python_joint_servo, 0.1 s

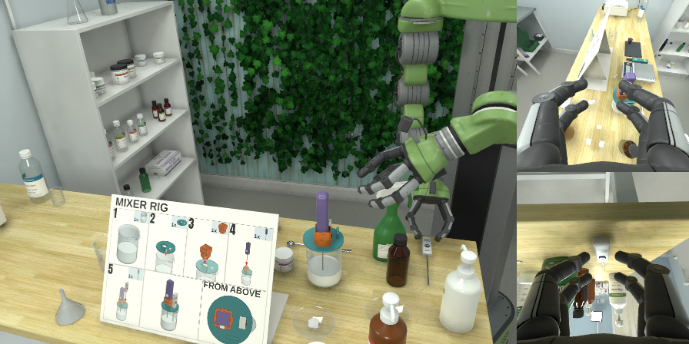R joints -41 -9 27 100 18 -88 -55, 495 124 40, 60 36 -71, -52 86 0, 35, tips 18 -26 147, 18 26 147, -18 26 147, -18 -26 147. L joints 10 55 42 17 77 -99 67, 796 139 326, 51 -64 -57, -78 -63 0, 44, tips 18 30 147, 18 -30 146, -18 -31 147, -18 30 147. Torso joints 735. Base. Camera 1424 572 769, -56 -69 -47, -75 66 -7
right.servo_j([-0.722, -0.149, 0.467, 1.749, 0.320, -1.539, -0.959])
right.gripper.move(0.035)
right.move_thumb(0.018, -0.026, 0.147)
right.move_index(0.018, 0.026, 0.147)
right.move_middle(-0.018, 0.026, 0.147)
right.move_ring(-0.018, -0.026, 0.147)
left.servo_j([0.170, 0.952, 0.739, 0.303, 1.340, -1.732, 1.165])
left.gripper.move(0.044)
left.move_thumb(0.018, 0.030, 0.147)
left.move_index(0.018, -0.030, 0.146)
left.move_middle(-0.018, -0.031, 0.147)
left.move_ring(-0.018, 0.030, 0.147)
torso.move(0.735)
base.move(0.000, 0.000, 0.000)

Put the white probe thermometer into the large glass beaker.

right.servo_j([-0.713, -0.119, 0.441, 1.705, 0.310, -1.486, -0.988])
right.move_index(0.018, 0.025, 0.147)
right.move_middle(-0.018, 0.025, 0.147)
right.move_ring(-0.018, -0.025, 0.147)
left.servo_j([0.171, 0.951, 0.742, 0.304, 1.341, -1.734, 1.167])
left.gripper.move(0.045)
left.move_thumb(0.018, 0.031, 0.147)
left.move_ring(-0.018, 0.031, 0.147)
